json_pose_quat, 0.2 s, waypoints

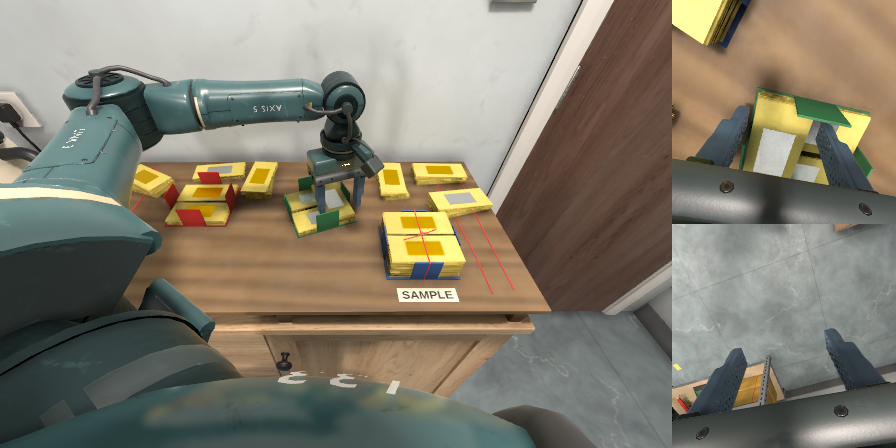R 252 -399 1039, 1 0 -100, 87 50 1, 76. L 454 288 907, -1 0 -100, -84 55 1, 66. Base. Head 35 45. Camera 96 47 1280, 58 40 -71, 57 -82 0
{"right": {"position": [0.252, -0.399, 1.039], "rotation": [0.005, 0.500, 0.866, 0.002], "gripper": 0.076}, "left": {"position": [0.454, 0.288, 0.907], "rotation": [0.003, 0.474, -0.880, -0.003], "gripper": 0.066}, "base": [0.000, 0.000, 0.000], "head": [0.610, 0.785]}

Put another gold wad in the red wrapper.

{"left": {"position": [0.475, 0.280, 0.938], "rotation": [0.002, 0.449, -0.893, -0.003], "gripper": 0.076}}
